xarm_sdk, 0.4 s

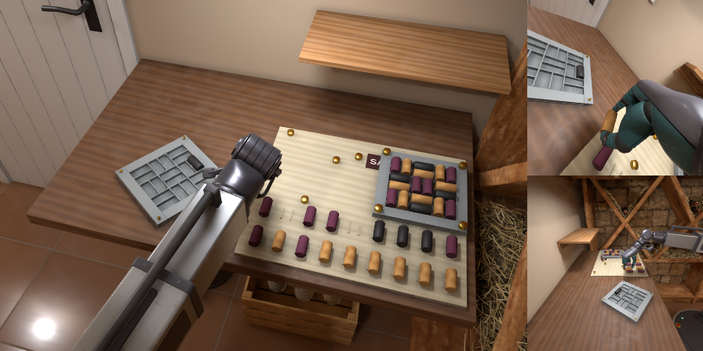R 720 -254 942, 8 0 -100, 99 9 8, 20, tips 15 15 122, 16 69 123, 7 32 74, -8 28 67, -17 30 58. Base. Camera 42 -300 1725, 66 1 -75, 1 -100 0
arm.set_servo_cartesian([720.2, -253.6, 942.4, 175.5, 0.4, 95.3])
arm.set_gripper_position(184)
arm.move_thumb(15.3, 15.2, 122.0)
arm.move_index(15.5, 69.2, 123.1)
arm.move_middle(6.8, 31.6, 73.9)
arm.move_ring(-7.9, 28.1, 67.2)
arm.move_little(-16.7, 30.0, 58.2)
base.move(0.0, 0.0, 0.0)

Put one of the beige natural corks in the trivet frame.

arm.set_servo_cartesian([764.1, -172.3, 941.7, 177.4, 0.4, 111.1])
arm.set_gripper_position(49)
arm.move_thumb(16.2, 29.1, 119.7)
arm.move_index(16.9, 58.4, 121.0)
arm.move_middle(6.8, 31.6, 70.9)
arm.move_ring(-8.0, 27.7, 64.9)
arm.move_little(-16.7, 31.0, 57.2)
